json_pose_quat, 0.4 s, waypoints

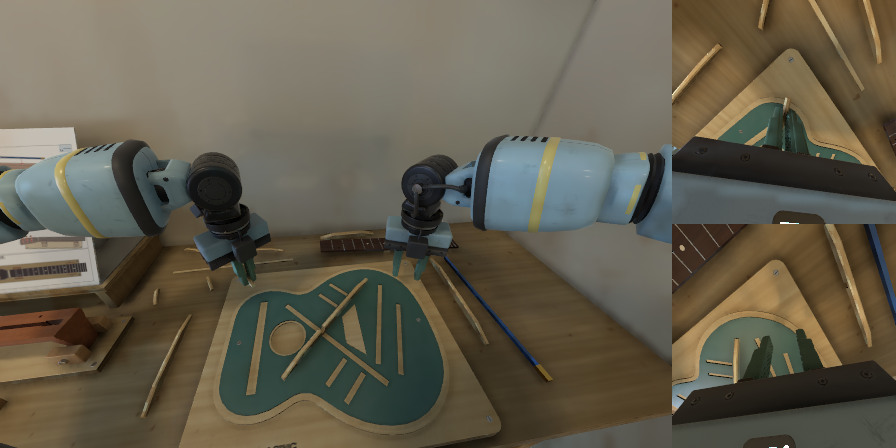R 564 -77 52, -1 0 -100, -7 -100 0, 34. L 486 245 62, 0 0 -100, 81 -58 0, 6. Base. Camera 208 15 410, 81 14 -57, 17 -99 0
{"right": {"position": [0.564, -0.077, 0.052], "rotation": [0.001, -0.999, 0.033, 0.005], "gripper": 0.034}, "left": {"position": [0.486, 0.245, 0.062], "rotation": [0.001, -0.890, -0.457, -0.003], "gripper": 0.006}, "base": [0.000, 0.000, 0.000]}

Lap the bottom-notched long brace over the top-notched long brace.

{"right": {"position": [0.607, -0.155, 0.044], "rotation": [0.002, -0.995, -0.100, -0.001]}, "left": {"position": [0.496, 0.122, 0.055], "rotation": [0.001, -0.862, -0.507, -0.001], "gripper": 0.000}}
